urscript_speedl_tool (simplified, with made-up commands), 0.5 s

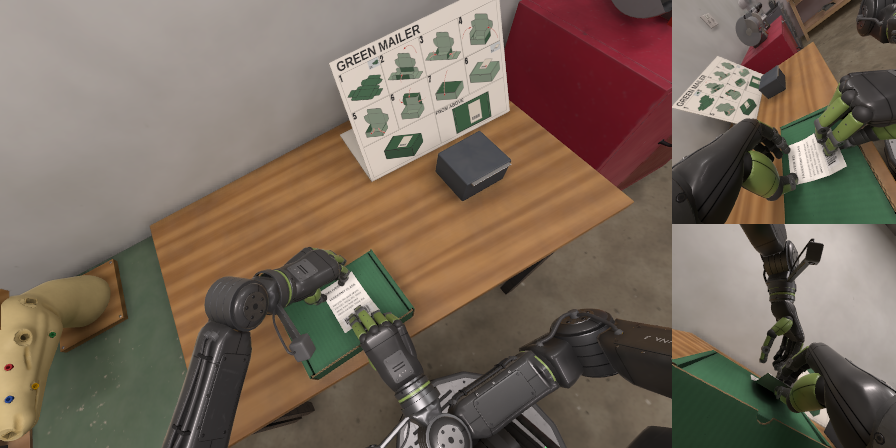R -63 627 123, -42 57 70, -27 -82 51, 0, tips 15 41 124, 23 52 125, 6 53 125, -10 43 56, -22 42 51. L -113 605 178, 4 100 3, -70 5 -71, 30, tips 15 -24 124, 21 -69 125, 4 -69 125, -13 -70 122, -27 -72 109. Base. Camera 729, -15 88 46, 99 17 0

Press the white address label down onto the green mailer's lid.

right: speedl(in_tool([0.001, -0.011, 0.003, 0.02, 0.00, 0.00]), a=5)
right: rq_move(254)
right: set_thumb([0.000, -0.003, 0.002])
right: set_index([0.000, 0.003, 0.002])
right: set_middle([0.000, 0.000, 0.000])
right: set_ring([0.000, 0.000, 0.000])
right: set_little([0.000, 0.000, 0.000])
left: speedl(in_tool([0.004, -0.017, 0.081, 0.00, 0.00, 0.00]), a=5)
left: rq_move(176)
left: set_thumb([0.000, 0.000, 0.000])
left: set_index([0.000, 0.000, 0.000])
left: set_middle([0.000, 0.000, 0.000])
left: set_ring([0.000, 0.000, 0.000])
left: set_little([0.000, 0.000, 0.000])
set_base([0.000, 0.000, 0.000])
